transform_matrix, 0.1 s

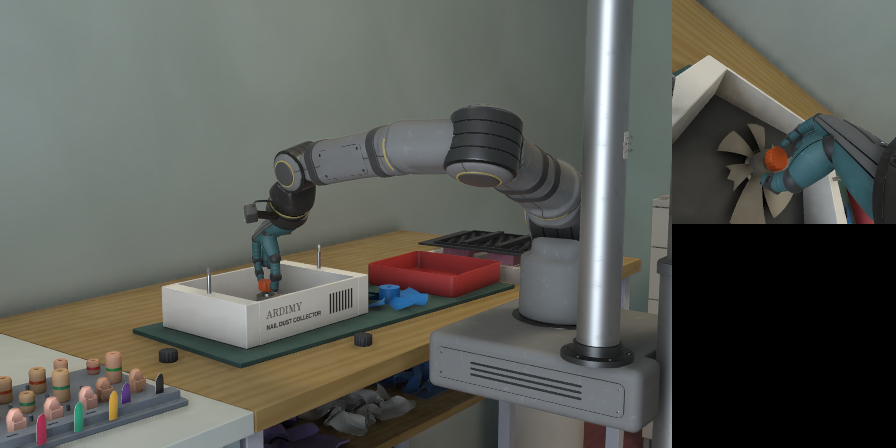R 470 196 73, 0 0 -100, 91 -41 0, 27, tips 13 12 104, 13 67 105, 5 36 63. Base. Camera -517 1225 385, 63 -76 -15, -77 -63 -1
matrix: 0.412 0.911 0.003 0.470 0.911 -0.412 -0.001 0.196 0.001 0.004 -1.000 0.073; gripper: 0.027; thumb: 0.013 0.012 0.104; index: 0.013 0.067 0.105; middle: 0.005 0.036 0.063
base: 0.000 0.000 0.000

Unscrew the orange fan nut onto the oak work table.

matrix: 0.412 0.911 0.005 0.471 0.911 -0.412 0.000 0.197 0.002 0.004 -1.000 0.073; gripper: 0.025; thumb: 0.013 0.014 0.104; index: 0.013 0.064 0.105
